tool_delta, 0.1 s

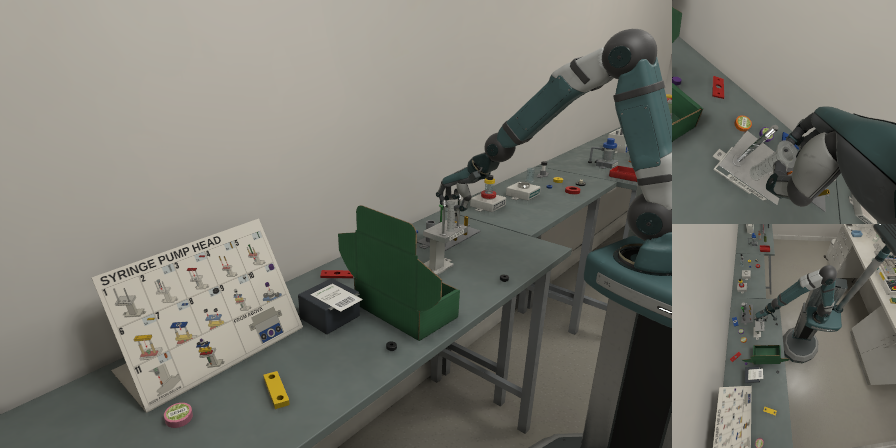R 306 555 1368, -6 100 2, -65 -6 76, 8, tips 18 30 107, 18 62 108, 6 45 63. Base. Camera 763, -2 39 92, 100 4 0

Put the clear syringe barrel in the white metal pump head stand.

R500500504500500500492t500504498i500494498m500500500 B500500500
